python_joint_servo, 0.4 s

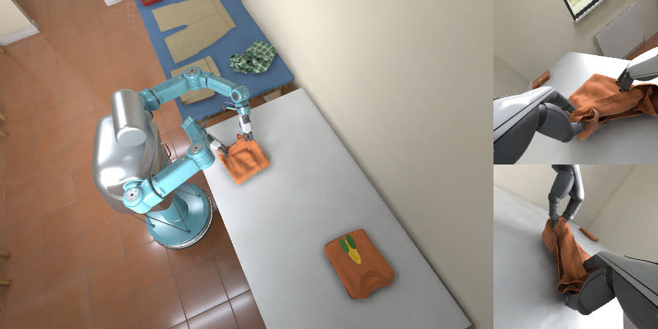R joints 110 -21 -111 91 -106 114 -16, 442 49 821, 24 -11 -96, 58 -78 24, 24, tips 17 33 121, 21 69 124, 4 76 124. L joints 98 31 -80 79 110 -64 -35, 577 66 882, -10 -7 -99, -19 98 -6, 0, tips 17 -43 123, 21 -58 126, 3 -54 124. Torso joints 177. Base. Camera 596 -743 2118, -3 47 -88, 98 -17 -12
right.servo_j([1.918, -0.363, -1.939, 1.586, -1.843, 1.991, -0.276])
right.gripper.move(0.024)
right.move_thumb(0.017, 0.033, 0.121)
right.move_index(0.021, 0.069, 0.124)
right.move_middle(0.004, 0.076, 0.124)
left.servo_j([1.709, 0.540, -1.400, 1.383, 1.927, -1.122, -0.611])
left.gripper.move(0.000)
left.move_thumb(0.017, -0.043, 0.123)
left.move_index(0.021, -0.058, 0.126)
left.move_middle(0.003, -0.054, 0.124)
torso.move(0.177)
base.move(0.000, 0.000, 0.000)

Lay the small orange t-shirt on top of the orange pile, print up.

right.servo_j([1.916, -0.348, -1.951, 1.593, -1.852, 1.980, -0.279])
right.gripper.move(0.037)
right.move_thumb(0.015, 0.021, 0.125)
right.move_index(0.021, 0.074, 0.126)
right.move_middle(0.004, 0.073, 0.126)
left.servo_j([1.709, 0.540, -1.400, 1.381, 1.928, -1.123, -0.612])
left.move_thumb(0.020, -0.075, 0.105)
left.move_index(0.019, -0.030, 0.112)
left.move_middle(0.004, -0.045, 0.119)
